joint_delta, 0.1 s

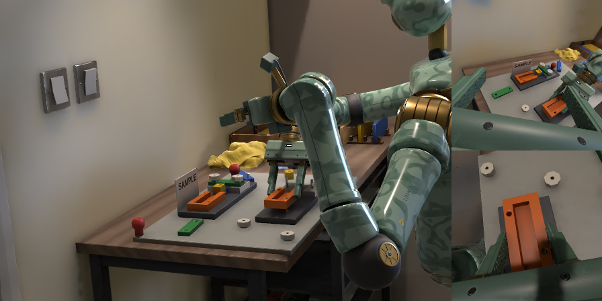R joints 86 24 -77 110 -118 73 -28, 447 68 915, 0 63 -78, 100 1 0, 52. L joints 21 53 41 141 -112 89 -22, 423 294 1134, 76 -60 -27, -62 -78 0, 110. Torso joints 230. Base. Camera -116 1630 1394, 40 -89 -22, -92 -40 -7

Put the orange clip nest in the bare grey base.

R497500498501497498501490 B500500500
